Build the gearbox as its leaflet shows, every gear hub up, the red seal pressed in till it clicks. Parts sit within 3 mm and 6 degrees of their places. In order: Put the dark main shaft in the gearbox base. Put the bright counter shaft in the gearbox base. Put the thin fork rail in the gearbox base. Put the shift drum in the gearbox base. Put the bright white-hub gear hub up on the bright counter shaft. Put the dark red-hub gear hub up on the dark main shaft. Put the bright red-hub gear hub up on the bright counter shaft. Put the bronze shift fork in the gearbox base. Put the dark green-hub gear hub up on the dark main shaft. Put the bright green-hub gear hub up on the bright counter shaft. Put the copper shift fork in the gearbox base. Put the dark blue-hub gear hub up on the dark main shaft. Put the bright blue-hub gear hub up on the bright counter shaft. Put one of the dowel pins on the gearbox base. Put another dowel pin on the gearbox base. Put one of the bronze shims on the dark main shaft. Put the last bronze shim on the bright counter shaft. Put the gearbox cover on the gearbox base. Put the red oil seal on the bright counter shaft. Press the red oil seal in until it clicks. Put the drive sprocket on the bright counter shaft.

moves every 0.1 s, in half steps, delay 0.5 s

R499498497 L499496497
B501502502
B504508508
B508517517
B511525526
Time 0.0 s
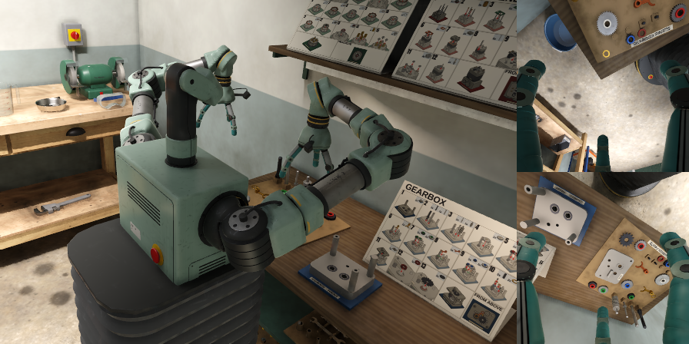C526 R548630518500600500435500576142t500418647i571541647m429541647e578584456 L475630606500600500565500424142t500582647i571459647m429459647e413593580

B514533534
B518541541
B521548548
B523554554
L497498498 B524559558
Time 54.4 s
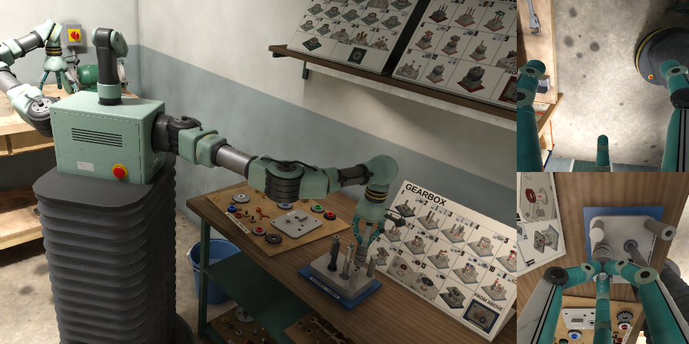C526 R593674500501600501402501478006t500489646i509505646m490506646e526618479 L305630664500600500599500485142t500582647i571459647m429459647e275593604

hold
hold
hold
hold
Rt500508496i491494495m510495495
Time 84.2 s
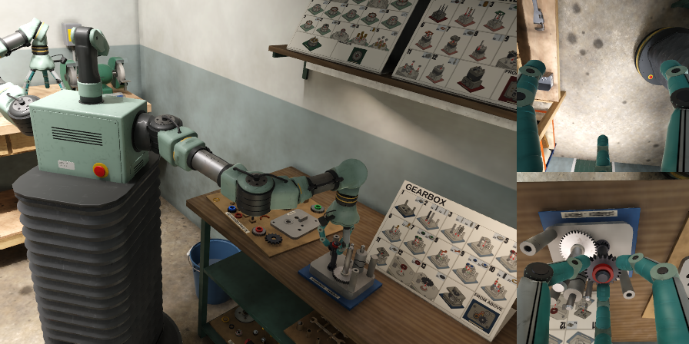C526 R573680500500600500482500598037t500474646i523514646m477514646e508627474 L291630663500600500599500485142t500582647i571459647m429459647e262593604

hold
hold
R497498498500498500500t500509497i488494496m513493495
Rt500503499i496498499m505498499
Rt500499500i501500500m499500500
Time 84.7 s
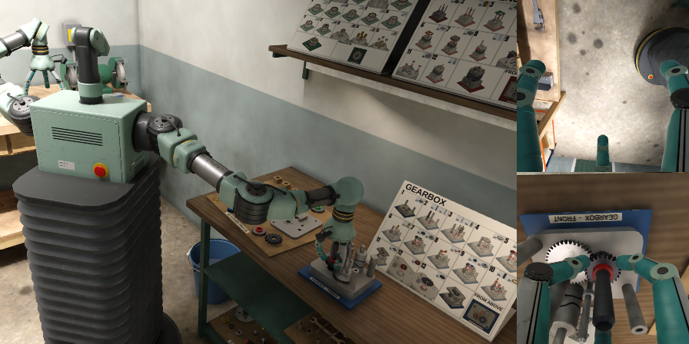C526 R573692500500600500482500598037t500474646i523514646m477514646e507633475 L292630663500600500599500485142t500582647i571459647m429459647e262593604

R498496499500500500500t500498500i502501500m498501500
R498492499500502500500t500497500i503502500m498501500
R498484499t500496500i503502500m497502500
R498460499t500491500i508504500m493504500
R498434499
R498408499
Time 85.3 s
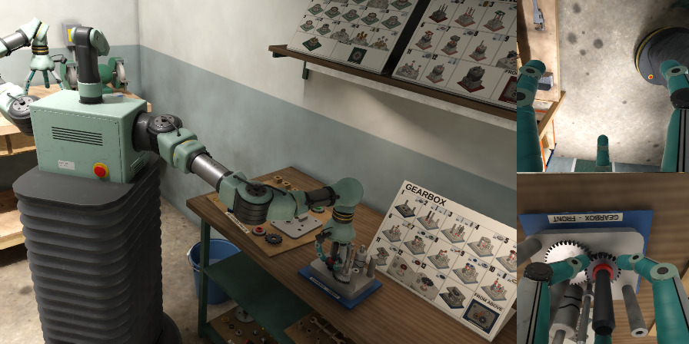C526 R573692500500600500481500598040t500473646i523514646m476515647e507633475 L292630663500600500599500485142t500582647i571459647m429459647e262593604

R498392499
R498384499e508428498
R496384502500498500500e504432500
R478402517500486500500e500448493
R458426536500472500500
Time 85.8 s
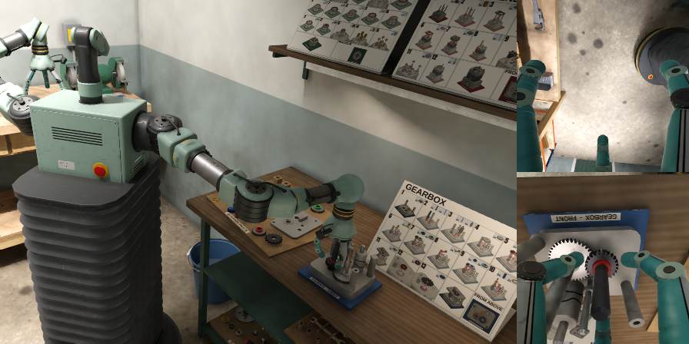C526 R573688500500600500482500598056t500464646i530518646m469518647e507630474 L291630663500600500599500485142t500582647i571459647m429459647e262593604

R440464551500458500500
R430492561500452500500
R424512567500448500500
R420524569502446501500
R420532569501446503500
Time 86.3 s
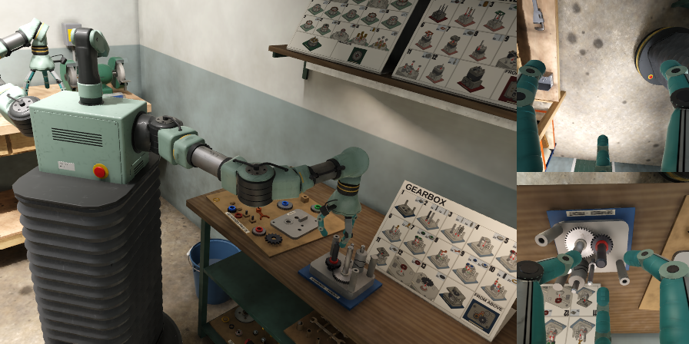C526 R572668500500600500480500598060t500462646i533519646m467519647e508617473 L291630663500600500599500485142t500582647i571459647m429459647e262593604

R419536571501446503500e492524493
R420538569500446500500e497526498
R420538569502444501500e501530503
R420540569502444501500e505528508
R420542569502444501500e509526512
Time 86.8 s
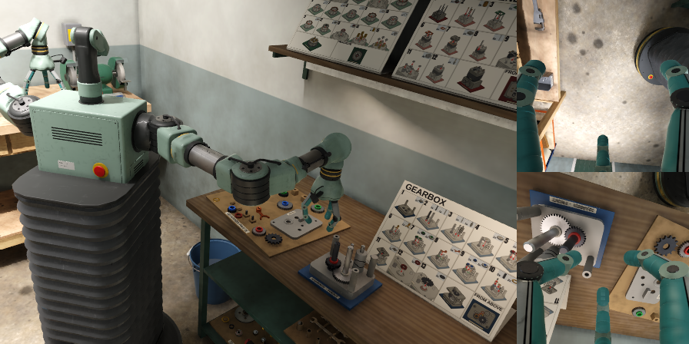C526 R560665512501600499452501588060t500462646i533519646m467519647e505616470 L291630663500600500599500485142t500582647i571459647m429459647e262593604

R422542570500446500500e515524518
R422542570500446500500
R422544570502446501500
R419544571502446501500
R420548569502446501500
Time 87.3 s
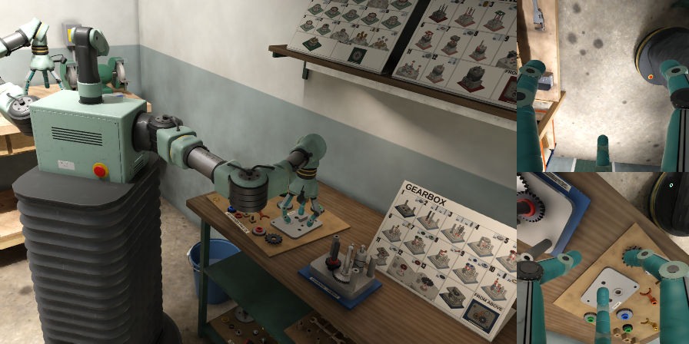C526 R545672525500600500424501565060t500462646i533519646m467519647e504621469 L291630663500600500599500485142t500582647i571459647m429459647e262593604

R421550567502446501500e533518543
R428552560502452501500e532520544
R440550551502460501500e529522545
R459538534500472500500
hold
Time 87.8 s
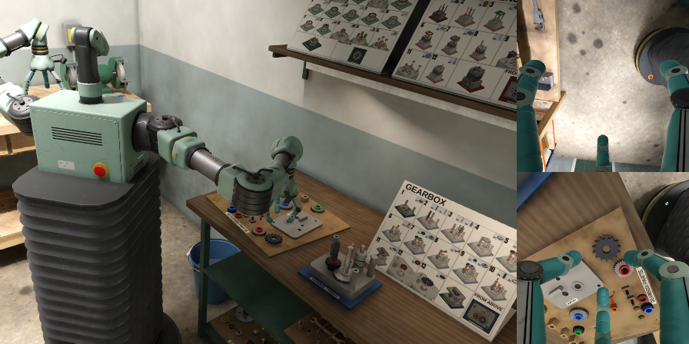C526 R532680538501600500407501538060t500462646i533519646m467519647e507625473 L291630664500600500599500485142t500582647i571459647m429459647e262593604

Ri501500500
R497500501502498501500
hold
hold
R501516498
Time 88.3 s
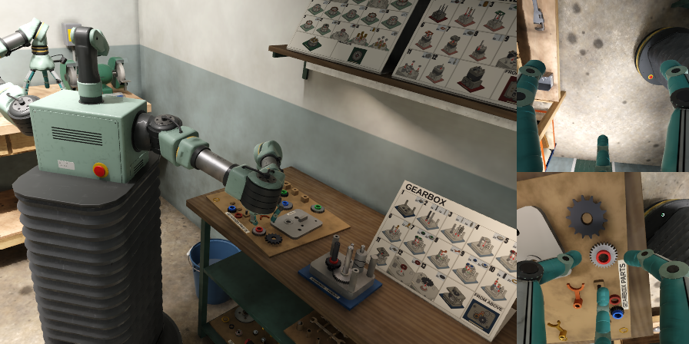C526 R518691550500600500400500505060t500462646i533519646m467519647e513628480 L291630664500600500599500485142t500582647i571459647m429459647e262593604

R501534498
R501548498
R503552499
R501550498
R501544498e500520507
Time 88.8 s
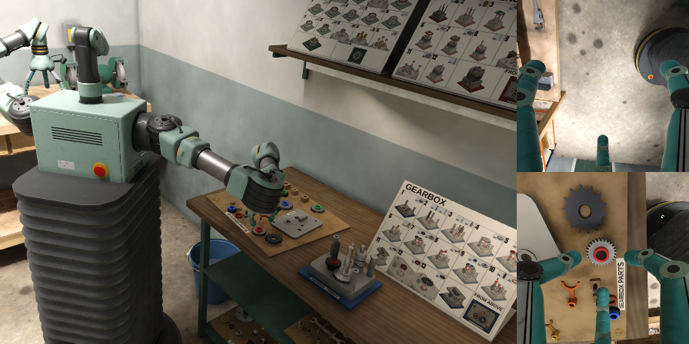C526 R517692551500600500400500502060t500462646i533519646m467519647e513629481 L291630663500600500599500485142t500582647i571459647m429459647e262593604

R499530497
hold
R499506497
hold
hold
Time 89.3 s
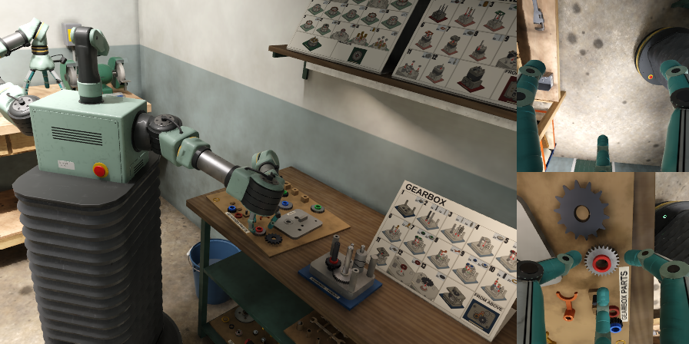C526 R517699552500600500400500502060t500462646i533519646m467519647e513631482 L291630663500600500599500485142t500582647i571459647m429459647e262593604

Rm499500500
hold
hold
R501500498
hold
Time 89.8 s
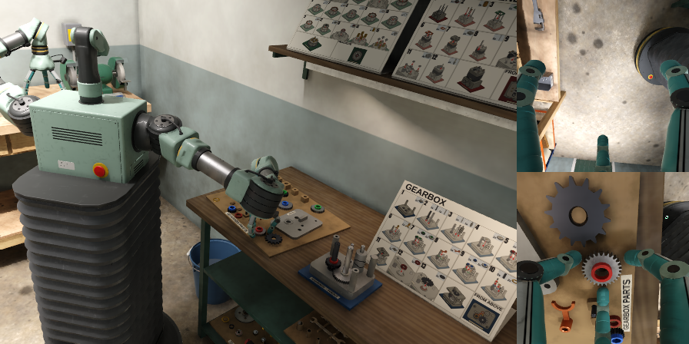C526 R517704551500600500400500502060t500462646i533519646m467519647e513633482 L291630663500600500599500485142t500582647i571459647m429459647e262593604

hold
R501500498t500504500i497498500m503498500
Ri496498500m504497500
Rt500504500
Rt500504500i496498500m504497500
Rt500504500i496498500m504498500
Rt500504500i496498500m504498500
Rt500501500i496498500m504498500
Rt500499500i496498500m504498500
Rm504498500
R501500498t500501500i499500500m501500500
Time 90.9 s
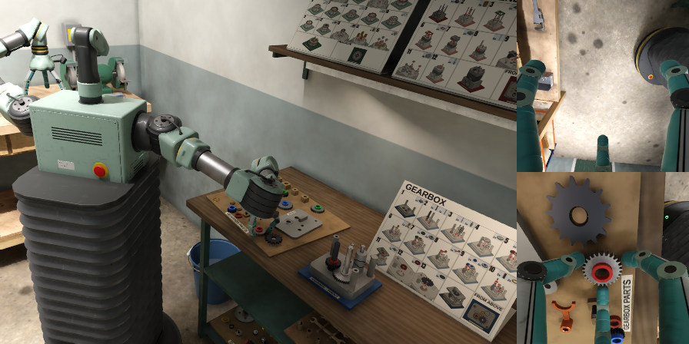C526 R517704551500600500400500502053t500466646i530517646m470517646e513633482 L291630664500600500599500485142t500582647i571459647m429459647e262593604

Rt500506499i494496498m507496498
Rt500511497i487493495m513493495
Rt500513496i483490493m517490493
R501496498
R499488497
R499474497
R498462499
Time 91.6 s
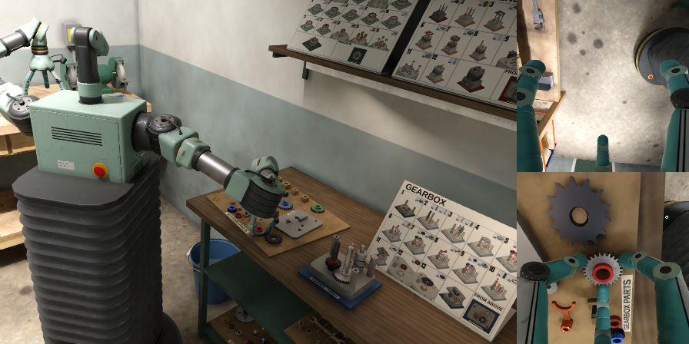C526 R517704551500600500400500502043t500471646i526515646m475514646e513633482 L291630664500600500599500485142t500582647i571459647m429459647e262593604

R498452499
R498448499
R499458497
hold
R499488497
hold
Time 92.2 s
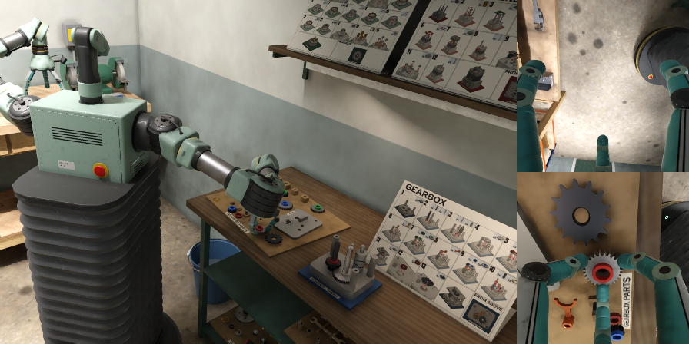C526 R518702551500600500400500502041t500471646i525514646m476514646e513632482 L291630663500600500599500485142t500582647i571459647m429459647e262593604

hold
R520482482500506500500
R541468462500510500500e479492472
R568450436500516500500e466484455
R584438420500518500500
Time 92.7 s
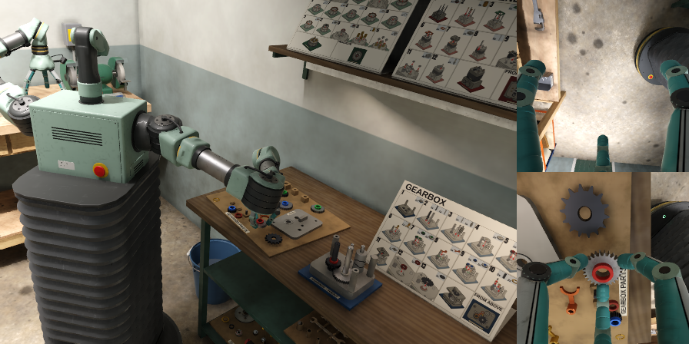C526 R517696551500600500400500502041t500471646i525514646m476514646e513629481 L291630663500600500599500485142t500582647i571459647m429459647e262593604

R594430411500520500500
R599426407500522500500
R601426406500522500500e476456470
R601426406500524500500e483456478
R600426405498522499500e487454483
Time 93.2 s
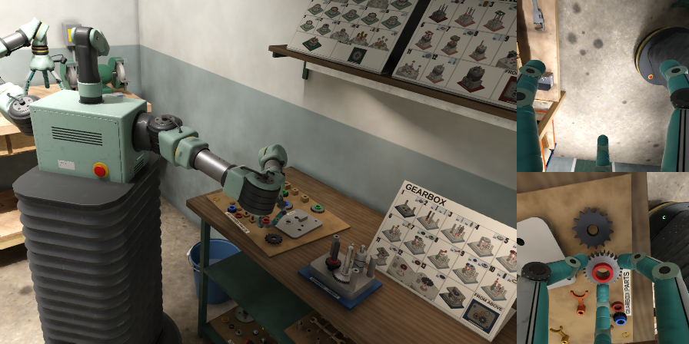C526 R524691546500600500400500507041t500471646i525514646m476514646e511628478 L291630664500600500599500485142t500582647i571459647m429459647e262593604

R600428405498522499500t500512495m515492493
R600428405498522499500
R602430405500524500500
R602432405501524498500
R603434403501524498500e522452527
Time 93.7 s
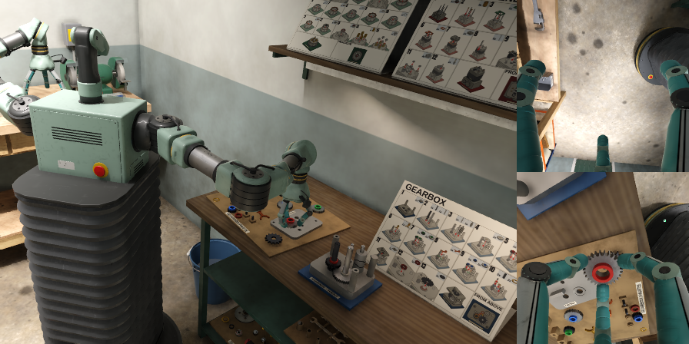C526 R541679530499600500402499520041t500471646i525514646m476514646e505620470 L291630663500600500599500485142t500582647i571459647m429459647e262593604

R602438405499522497500e528460535
R599446407498522499500
R585462418498520499500
R568478431498516499500
R543490454
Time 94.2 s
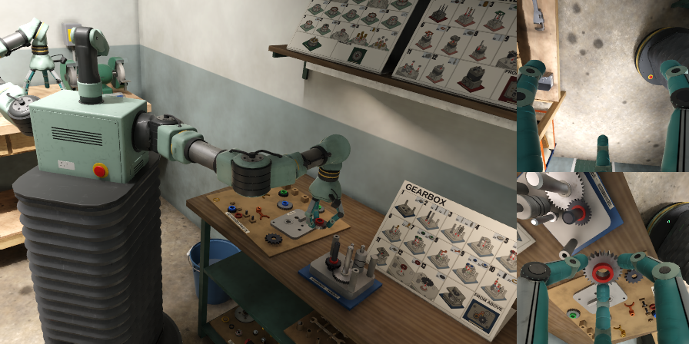C526 R562665511499600500407499536041t500471646i525514646m476514646e505610470 L291630663500600500599500485142t500582647i571459647m429459647e262593604

R522496474499506497500
hold
hold
R499496497
hold
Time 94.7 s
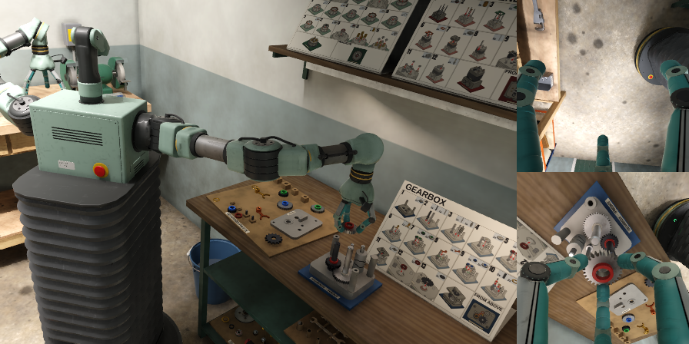C526 R579658495499600500412499548041t500471646i525514646m476514646e511604478 L292630663500600500599500485142t500582647i571459647m429459647e262593604

hold
R499510495
R499526490
R500540488
R499544486
R499542490
R499538495
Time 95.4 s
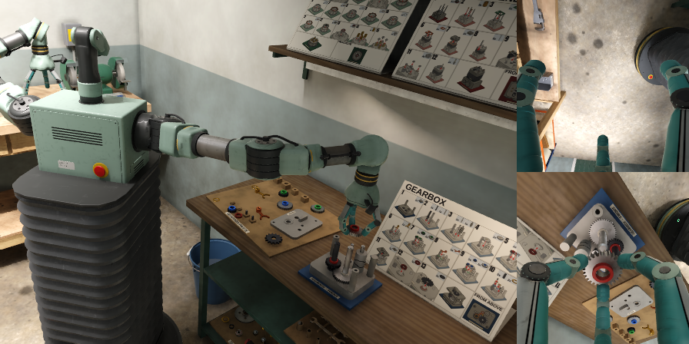C526 R581658493500600500413500550041t500471646i525514646m476514646e513604480 L292630663500600500599500485142t500582647i571459647m429459647e262593604

R498534496
R498534499
R498540499
R498552499e503540499
R499564497
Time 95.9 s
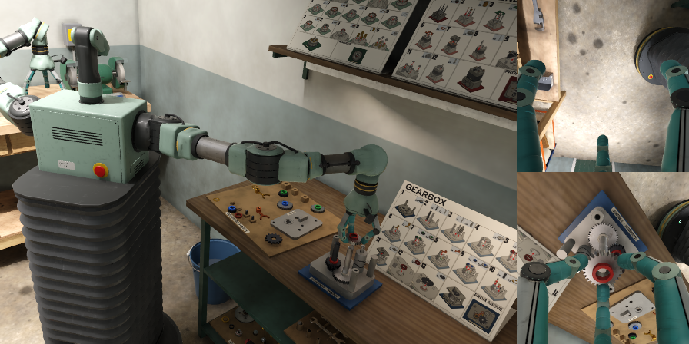C526 R582664491500600500413500550041t500471646i525514646m476514646e513607479 L292630663500600500599500485142t500582647i571459647m429459647e262593604

R499574497
R498578496
R497578498
R497568498
R498554499
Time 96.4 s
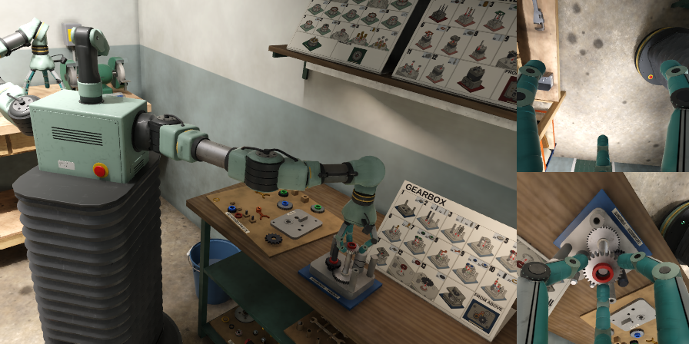C526 R582672491500600500413500550041t500471646i525514646m476514646e513612479 L291630663500600500599500485142t500582647i571459647m429459647e262593604

R498534499
hold
hold
hold
hold
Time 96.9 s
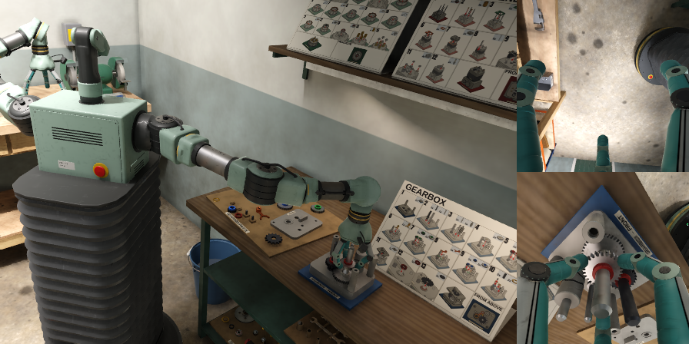C526 R582687491500600500413500550041t500471646i525514646m476514646e513621479 L292630663500600500599500485142t500582647i571459647m429459647e262593604

hold
hold
R498496496
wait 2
Rt500506498i492496497m508496497
R498496496500498500500t500499500i500499500m501500500
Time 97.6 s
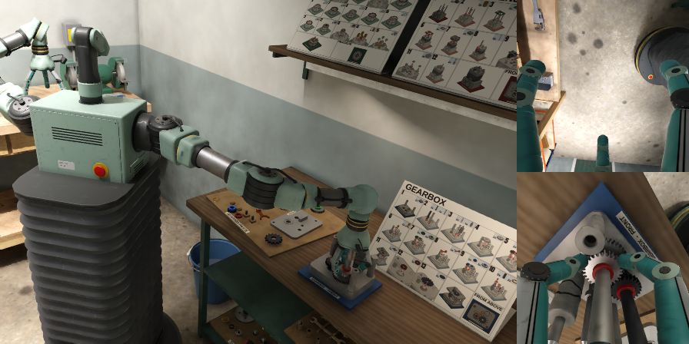C526 R582692491500600500413500550041t500471646i525515646m476514646e513624480 L292630663500600500599500485142t500582647i571459647m429459647e262593604

Rt500498500i501500500m499501500
R498496499500500500500t500497500i502501500m498501500
R498492499
R498486499t500499500
R498462499t500501500
R498436499t500501500i501500500m499501500e499470495
R498410499t500499500i501501500m498501500
R498396499
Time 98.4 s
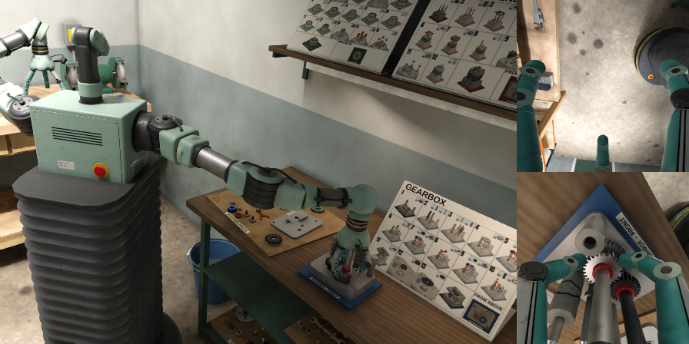C526 R581692491500600500413500549046t500469646i527515646m474516646e513624480 L291630663500600500599500485142t500582647i571459647m429459647e262593604

R498388499
R495388504i501500500
R486398524
R472418551500498500500e492458493
R456450583500496500500
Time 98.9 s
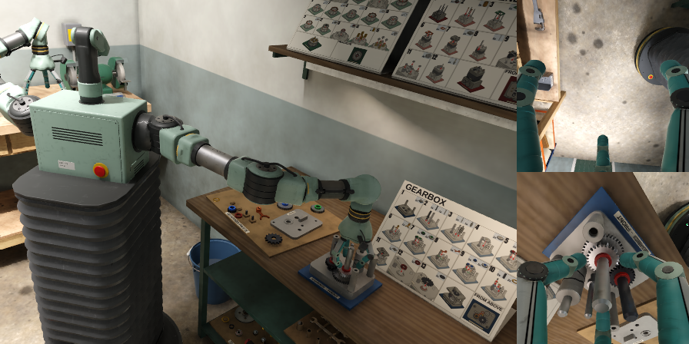C526 R582683491500600500413500550049t500468646i528516646m472517646e513620479 L292630663500600500599500485142t500582647i571459647m429459647e262593604

R443482608500494500500
R435506622500494500500
R432518632502492501500e505526503
R431524633502492501500e512530512
R430526635502492501500e518534520
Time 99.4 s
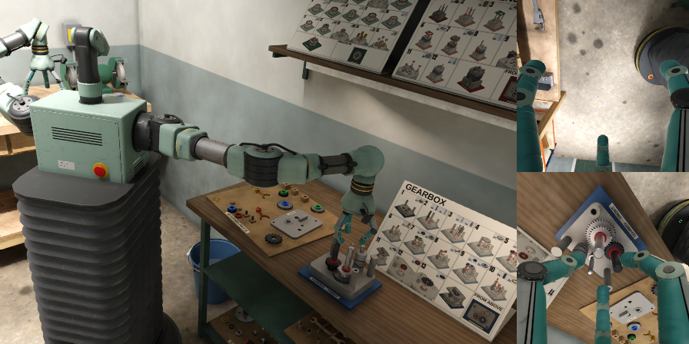C526 R579664495500600500413500549051t500467646i529517646m471517646e512608478 L291630663500600500599500485142t500582647i571459647m429459647e262593604

R431528633e526532531
R429528632500494500500e531530539
R430528635502492501500e538526550
R430528635502492501500e539526560
R430528635502492501500e542526571
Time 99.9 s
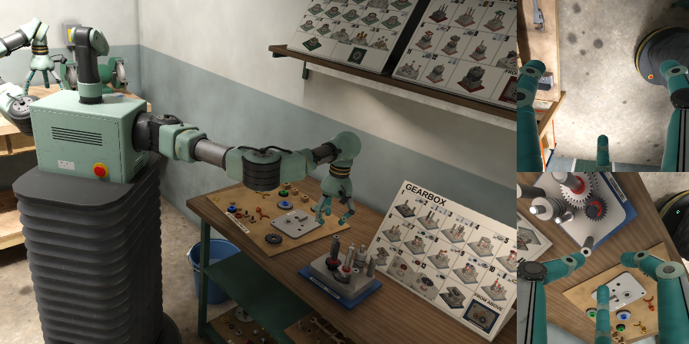C526 R568666519500600500411500545051t500467646i529517646m471517646e511610477 L291630663500600500599500485142t500582647i571459647m429459647e262593604

R431528633
R431528633500494500500
R431528633500492500500
R429528632
R428526634502492501500
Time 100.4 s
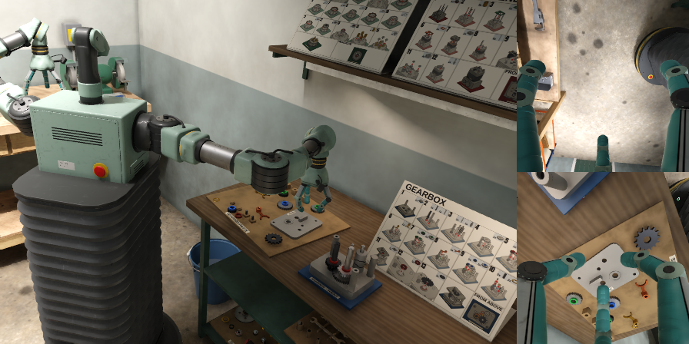C526 R555671545500600500409500541051t500467646i529517646m471517646e517615484 L291630663500600500599500485142t500582647i571459647m429459647e262593604

R429528632502492501500
R431528633502492501500
R431528633502492501500
R431528633
R431528633502494501500
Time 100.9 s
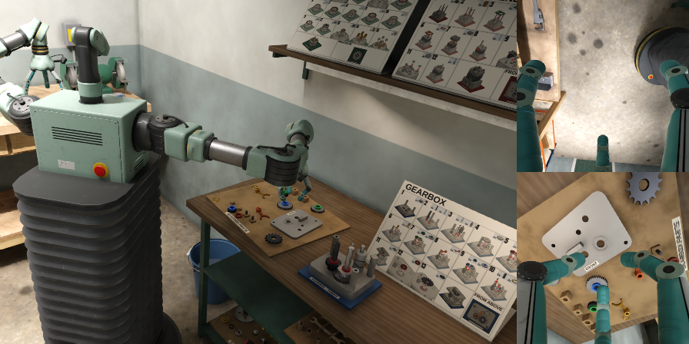C526 R544677568500600499407501537051t500467646i529517646m471517646e525618500 L291630664500600500599500485142t500582647i571459647m429459647e262593604

R429528632500494500500
R431530629501494498500e494492645 Le502502504
R436532620501492498500
R446534603503494499500 L499498497
R457534581
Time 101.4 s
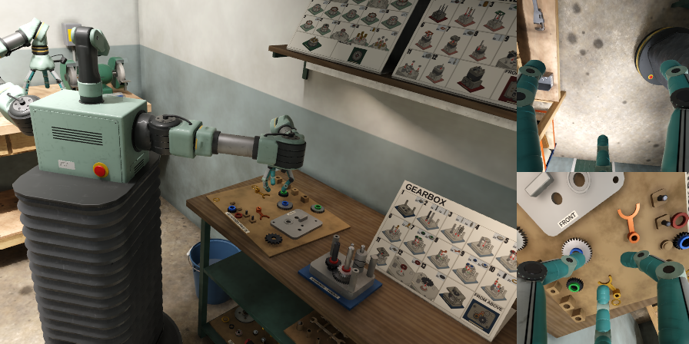C526 R530683596500600499405500533051t500467646i529517646m471517646e531617524 L291630664500600500599500485142t500582647i571459647m429459647e261593604

R471528550502498501500
hold
hold
hold
hold
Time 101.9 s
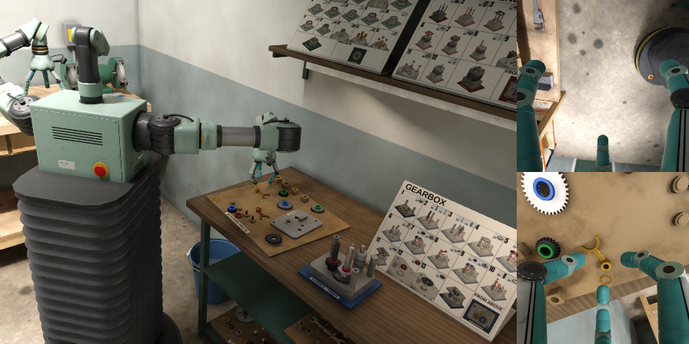C526 R518690620500600499404500529051t500467646i529517646m471517646e530616550 L291630664500600500599500485142t500582647i571459647m429459647e261594604

hold
hold
hold
R501496498
R503496499
hold
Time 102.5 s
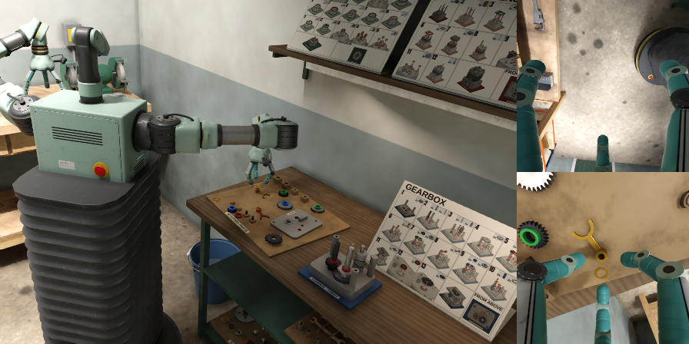C526 R515693625500600500404500528051t500467646i529517646m471517646e529617557 L291630663500600500599500485142t500582647i571459647m429459647e261594603

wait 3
R499508497500498500500t500507500i493496500m506496500
R499520497t500501501i498499500m502499500
R502532497500496500500t500505499i492496498m507495498
R502538497t500504500i496498500m504498500
R502546497
R501546498501498498500t500503501i498499501m502499501
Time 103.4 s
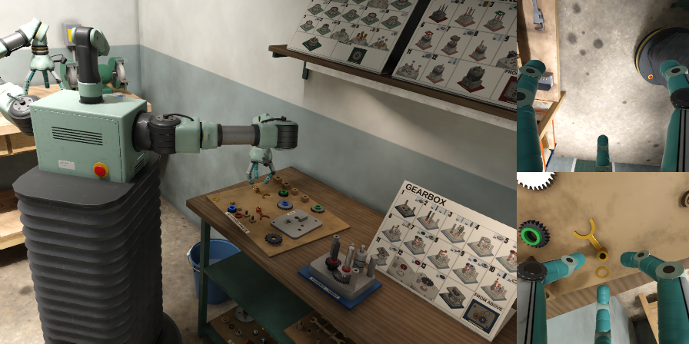C526 R516693625500600500404500528051t500467646i529517646m471517646e529617557 L291630664500600500599500485142t500582647i571459647m429459647e261594603

R499536497t500501499i497498499m503498499
R499520497t500507497i490494496m509494496
Rt500502499i498499499m502499499
Rt500505499i494496498m506497498
Rt500497503i505503503m496503503
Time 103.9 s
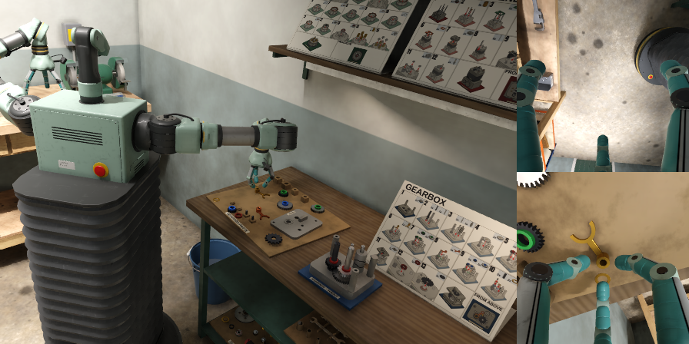C526 R516698625500600500403500526036t500474646i522513646m478513646e529619558 L291630664500600500599500485142t500582647i571459647m429459647e261594603

Rt500500501i498499500m502499500
Rt500497501i505503502m495502502
Rt500504500i498499501m502499501
Ri498499501
Rm503498501
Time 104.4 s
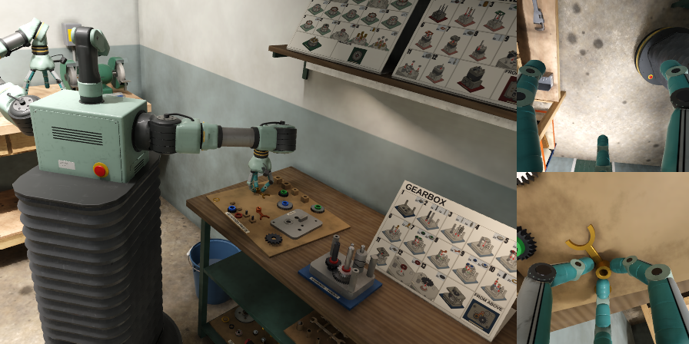C526 R516703625500600500403500526022t500479645i516509644m484509644e528621559 L291630664500600500599500485142t500582647i571459647m429459647e261594603

Rt500504500i496498500m504498500
Rt500504500i496498500m504497500
Rt500504500i496498500m505497500
Rt500505500i500500499m500500499
Rt500504498i493496496m506497496
Rt500508496i487492493m513493493
Rt500511493i482489489m518490489
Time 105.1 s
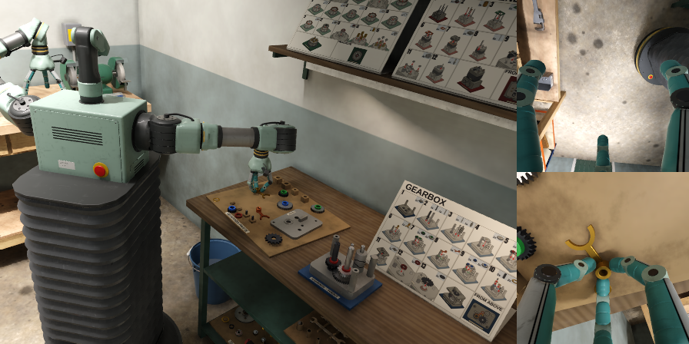C526 R516703625500600500403500526021t500481646i516509646m484509647e528621559 L291630664500600500599500485142t500582647i571459647m429459647e261594603

R498496499i483490491m517491491
R498490499
R498484499i484491491
R501476498
R501470498
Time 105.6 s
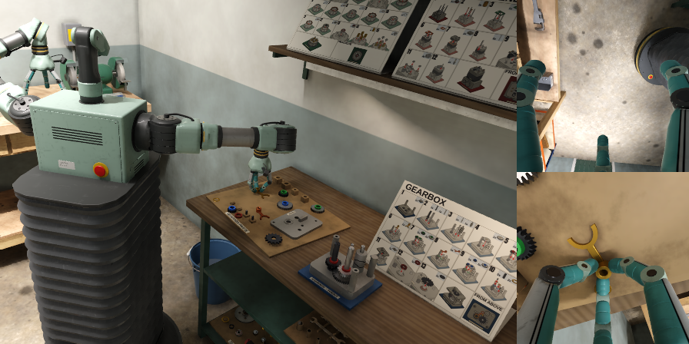C526 R516703625500600500403500526016t500485646i514508646m486508646e528621559 L291630664500600500599500485142t500582647i571459647m429459647e261594603

R501464498
R499468497
R499476497
hold
hold
